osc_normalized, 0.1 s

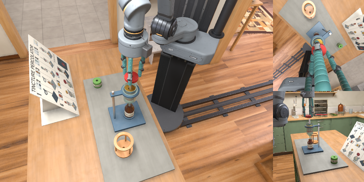R 513 -85 1171, 0 0 -100, 74 -67 0, 56. Camera 978 138 1723, -57 -24 -78, -45 89 6

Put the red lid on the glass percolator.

[0.003, -0.005, -0.026, 0.000, 0.000, 0.000, 0.16]
